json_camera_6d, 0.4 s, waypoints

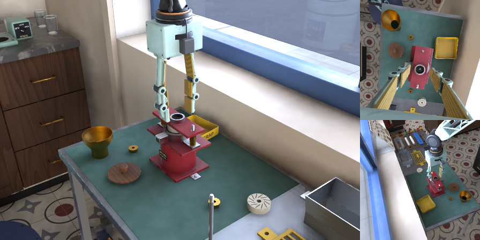R -8 -34 1053, 3 87 48, 81 -31 51, 71. Base. Camera 677, -2 -87 -49
{"arm": {"position": [-0.008, -0.034, 1.053], "rotation": [-0.592, -0.375, 0.714, 0.806, -0.307, 0.507], "gripper": 0.071}, "base": [0.000, 0.000, 0.000]}

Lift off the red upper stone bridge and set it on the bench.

{"arm": {"position": [-0.007, -0.012, 1.065], "rotation": [-0.591, -0.385, 0.709, 0.806, -0.310, 0.505], "gripper": 0.031}, "base": [0.000, 0.000, 0.000]}
